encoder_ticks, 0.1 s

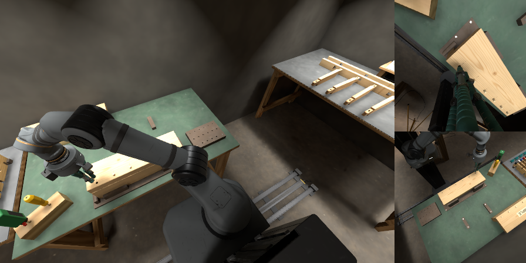R joints -17 -39 50 70 -20 71 -54, 471 424 192, 0 -1 -100, 100 1 0, 8. Torso joints 858. Base. Camera 7 133 865, 55 -30 -78, -48 -88 0
1859,1605,2616,2845,1823,2856,1429,8,858,0,0,2048

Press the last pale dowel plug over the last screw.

1861,1603,2615,2847,1825,2853,1429,0,858,0,0,2048
